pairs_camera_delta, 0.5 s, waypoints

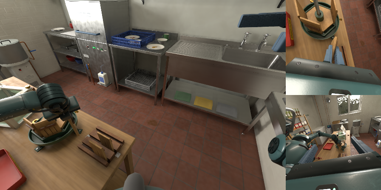R 182 -100 184, -97 -8 21, 21 -65 73, 110. L -333 90 540, -30 42 86, 80 -38 47, 9. Base. Head -3 39. Camera 649, 0 -78 -63

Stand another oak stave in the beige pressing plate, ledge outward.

R: position x=+0 y=+0 z=+0 | L: position x=-51 y=-35 z=+29 rotation rx=+0.1 ry=+15.9 rz=+12.6 grip=-9 | base forward=+0 left=+0 turn_left=+0.0
